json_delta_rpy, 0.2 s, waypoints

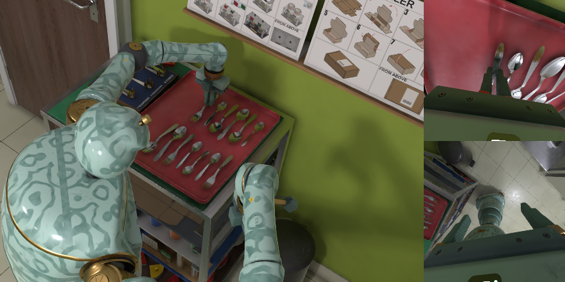R 387 -141 1151, 0 0 -100, 0 -100 0, 110. L 497 547 904, -5 -3 -100, 68 -73 -1, 10. Base. Camera 74 -727 2225, 22 62 -75, 96 -26 7

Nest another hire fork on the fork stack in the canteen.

{"right": {"position": {"x": -0.4, "y": -0.1, "z": 0.1}, "rotation": {"roll": 0.0, "pitch": -0.1, "yaw": 0.0}}, "left": {"position": {"x": -23.9, "y": -13.8, "z": 25.4}, "rotation": {"roll": -0.2, "pitch": -0.4, "yaw": -3.5}, "grip": 0.05}}
